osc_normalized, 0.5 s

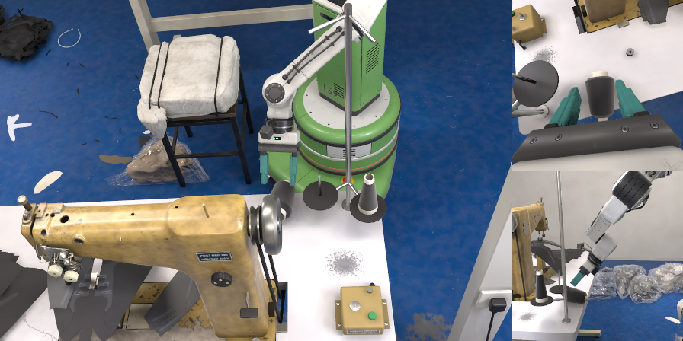R 523 308 111, 51 39 -77, 61 -79 0, 61. Camera 1032 990 1230, -34 -52 -78, -73 67 -13

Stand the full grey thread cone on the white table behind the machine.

[-0.158, -0.097, -0.176, 0.009, -0.009, -0.022, -1.00]
